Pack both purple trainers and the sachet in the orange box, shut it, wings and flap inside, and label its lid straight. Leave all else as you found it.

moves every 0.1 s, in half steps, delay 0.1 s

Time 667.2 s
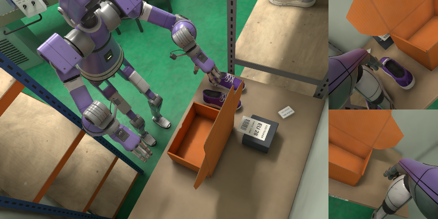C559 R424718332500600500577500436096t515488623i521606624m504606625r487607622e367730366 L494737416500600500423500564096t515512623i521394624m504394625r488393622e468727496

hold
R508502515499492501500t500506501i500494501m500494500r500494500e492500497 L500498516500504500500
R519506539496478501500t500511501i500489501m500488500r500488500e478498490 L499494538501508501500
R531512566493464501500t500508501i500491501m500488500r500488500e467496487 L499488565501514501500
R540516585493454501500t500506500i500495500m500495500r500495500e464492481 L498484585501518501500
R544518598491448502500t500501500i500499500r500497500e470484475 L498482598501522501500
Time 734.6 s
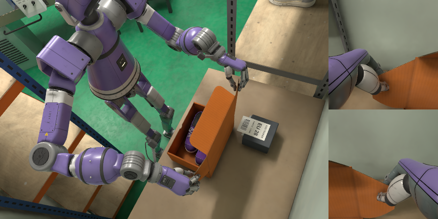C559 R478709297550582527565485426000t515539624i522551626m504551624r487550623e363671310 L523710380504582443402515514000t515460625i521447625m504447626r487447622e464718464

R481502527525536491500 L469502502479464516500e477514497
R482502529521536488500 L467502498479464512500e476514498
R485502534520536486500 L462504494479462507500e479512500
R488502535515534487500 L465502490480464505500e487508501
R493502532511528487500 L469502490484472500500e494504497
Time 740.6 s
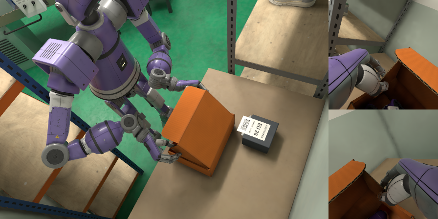C559 R461729327588547501502499400001t515541623i522559625m504556625r487553622e352693321 L489729379548547426416500446003t516456622i521437624m504441625r488444621e440730472

Rt501506498i499494498m500496498 Lt500496498i499504499m501504498
Rt500502499i500498499m500498499 Lt500499500i500501500m500501500
Rt500499500i500501500m500501500e495502503 Lt500501500i500499500m500499500r500499500
Rt500499500m500502500r500502500 Lt500501500i500499500m500498500r500498500
Rt500498500i500502500m500503500r500503500 Lt500501500i500498500m500498500r500497500
Rt500498500i500502500m500503500r500504500 Lt500502500i500498500m500497500r500497500
Rt500492500i500506500m500506500r500507500 Lt500509500i500494500m500494500r500493500
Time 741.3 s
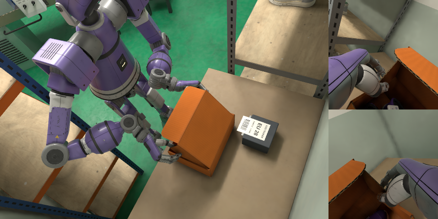C559 R461729327588547502503500400005t515539623i522561625m504558625r487555622e352693322 L489729379547547425415500447006t516458623i521435625m504439625r488442621e441730472

Rt500487500i500512500m500510500r500510499 Lt499518501i500487500m500489500r500487500
Rt500488501i499513500m500509501r500509500 L500500500t499523502i500479500m500485501r500483500
Ri499506501r500509500 Lt500524502i500478500m500483501r500480500
Ri500498501 Lt500520501m500485500r500483500
Rt500498500i500495500 Li500495500m500489499
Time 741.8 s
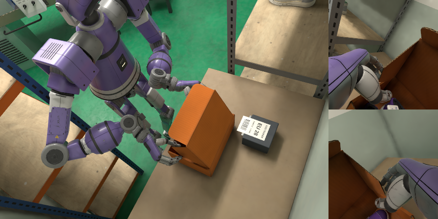C559 R461729327588547503503500400030t515526624i521575625m504569625r487567622e352693321 L489729379546547425415500447048t515481625i521413625m504423626r487424621e441730472

Rt500499500 Li500502500m500495499
Li500504501m500498500r500498500
Li500505500
R497498499499498503500 L499498503500502500500i500503500
R492496498499492507500e488482495 L498498505502504499500
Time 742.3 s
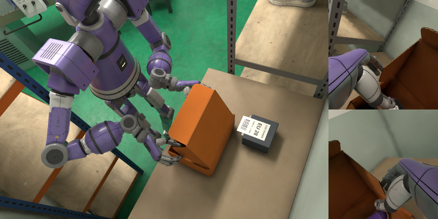C559 R461729327588547503503500400030t515524624i521570625m504569625r487570622e352693321 L489729379546547425415500447067t515494625i521411626m504412625r487412621e441730472

R480494497499482514500 L492498514504512502500
R471492493498472524500 L487496526506520503500
R470486483493466536500 L492488543515522498500e530482566
R474480471486464545500 L501474555522520490500e539476565
R482474460482464549500 L509462552531516478500e540474551
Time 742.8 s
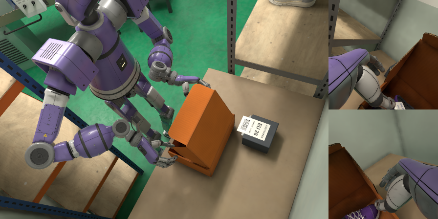C559 R455727326577562517522499402030t515524624i521570625m504569625r487570622e347677316 L487728384537552423409502458066t515494625i521413625m504412625r487412621e444727482

R494468453480464550500 L512454541538512465500e538476531
R522460453481460543500 L509450520537510456500e536480512
R551458457482456533500 L506454506534512455500e536482503
R579458464485452522500 L502458496533514453500e535484501
R593456470487452517500 L502458495533514453500e534482504
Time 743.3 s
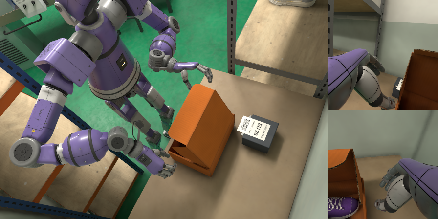C559 R457719314539589523555498416030t515524624i521570625m504569625r487570622e350667312 L489716394546561436412542476066t515494625i521413625m504412625r487412621e455722490

R597456472487452514500 L502458495532514454500e533478506
R597454472488452511500 L502456495532516452500e535474510
R585462475489460509500 L502458495532516452500e536472514
R565472481490470506500 L502460495532514454500e536470514
R534484490495482503500 L501464497527512462500e530472513
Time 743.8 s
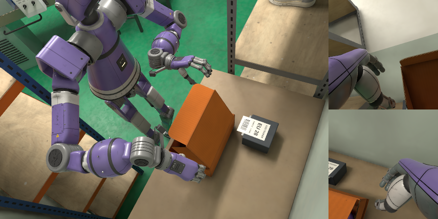C559 R480708307516595526584500446030t515524624i521570625m504569625r487570622e378676310 L490705393565554446439579506066t515494625i521413625m504412625r487412621e464716491

R510496497 L499474498522510469500
R499500498 L499486498512506484500
hold
hold
hold
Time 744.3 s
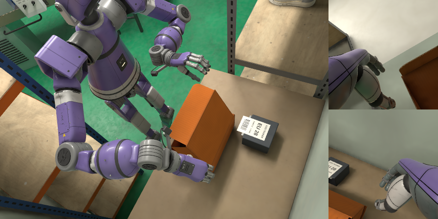C559 R485706305513596525588500453030t515524624i521570625m504569625r487570622e384676311 L491698392572547450458588522066t515494625i521413625m504412625r487412621e469711493

R513500515502492499500 L492498474
R526500534503482498500 L480496445499500498500
R538502559510470497500 L464498421e487534408
R545502580514462497500 L451502410498500497500e480532396
R549502594516458496500 L447506406498500497500e471530392
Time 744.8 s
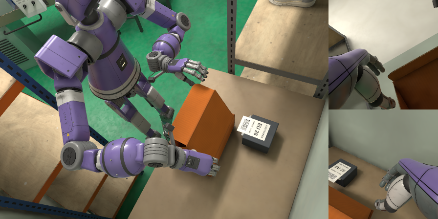C559 R489706312511595530594501465030t515524624i521570625m504569625r487570622e389678312 L487698382573546449459588522066t515494625i521413625m504412625r487412621e467716481

R547502595516460496500 L447510411498502497500e465524402
R538504582511472499500 L454520432497502495500e468516431
R524504567506484499500 L463530455497500495500e472510459
R507506549503492498500 L471544477498500497500
R494508533 L477550492498502497500
